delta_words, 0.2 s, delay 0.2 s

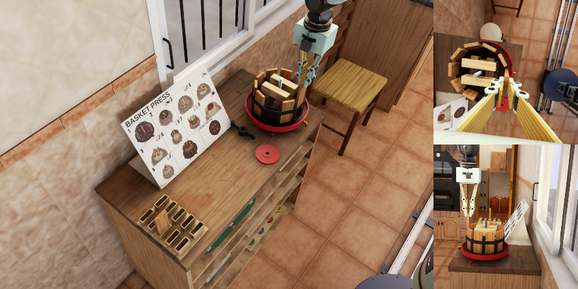R 324 942 1063, 0 100 0, 76 0 -65, 11. Camera 2051, -1 78 63, 100 1 0

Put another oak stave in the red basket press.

R down 59 tipaway 0 close 11
